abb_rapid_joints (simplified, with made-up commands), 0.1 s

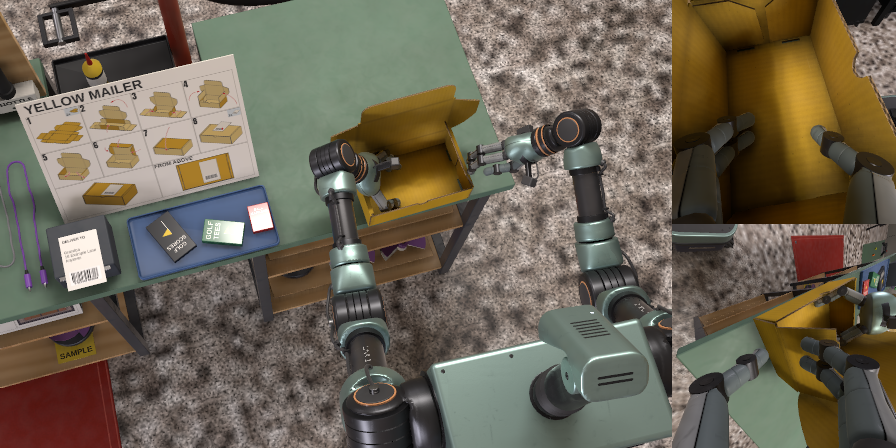R joints 26 6 87 44 -102 -67, 568 -134 940, 12 61 -79, 15 77 62, 34, tips 0 -26 146, 12 26 146, -12 25 147. L joints 36 -6 57 31 -91 -4, 599 40 862, -1 -59 -80, -99 13 -9, 61, tips 0 38 145, 12 -39 146, -12 -41 147. Torso joints 751. Base. Camera -49 377 2583, 32 -11 -94, -22 -97 4
T_ROB_R: MoveAbsJ [26.1,5.9,87.2,44.1,-101.8,-67.4], v10, fine, tool0;
T_ROB_R: g_MoveTo 34.5;
T_ROB_R: Set_thumb [0.0,-26.0,145.7];
T_ROB_R: Set_index [11.5,26.2,146.3];
T_ROB_R: Set_middle [-11.5,25.0,147.0];
T_ROB_L: MoveAbsJ [36.5,-6.4,56.9,31.3,-91.1,-4.4], v10, fine, tool0;
T_ROB_L: g_MoveTo 61.4;
T_ROB_L: Set_thumb [0.0,38.4,144.9];
T_ROB_L: Set_index [11.5,-39.5,146.4];
T_ROB_L: Set_middle [-11.5,-40.9,146.6];
Set_torso [751.0];
Set_base [0.0,0.0,0.0];

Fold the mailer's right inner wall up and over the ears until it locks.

T_ROB_R: MoveAbsJ [30.4,1.5,81.4,37.4,-104.8,-73.1], v300, fine, tool0;
T_ROB_R: g_MoveTo 36.0;
T_ROB_R: Set_thumb [0.0,-26.2,145.7];
T_ROB_R: Set_index [11.5,28.1,147.7];
T_ROB_R: Set_middle [-11.5,24.8,147.0];
T_ROB_L: MoveAbsJ [35.4,-6.4,56.8,30.9,-90.0,-5.3], v80, fine, tool0;
T_ROB_L: g_MoveTo 67.5;
T_ROB_L: Set_thumb [0.0,46.2,146.9];
T_ROB_L: Set_index [11.5,-39.5,146.3];
T_ROB_L: Set_middle [-11.5,-38.7,146.7];
Set_base [-0.1,0.1,0.0];
